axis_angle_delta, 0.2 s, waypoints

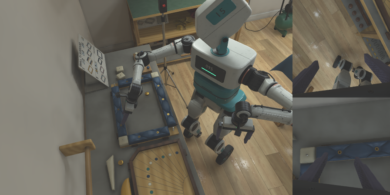R 624 -261 105, 37 -21 -91, -67 -74 -11, 74. L 327 309 177, 0 0 -100, 60 -80 0, 128. Base. Camera 963 508 1242, -37 -53 -76, -74 66 -10

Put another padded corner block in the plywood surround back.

right position: -6.4 -9.7 0.7; rotation: 0.49 0.22 -0.84 14.3
left position: 0.0 0.0 0.0; rotation: 0.99 0.04 -0.13 0.4
base: 0.0 0.0 0.0
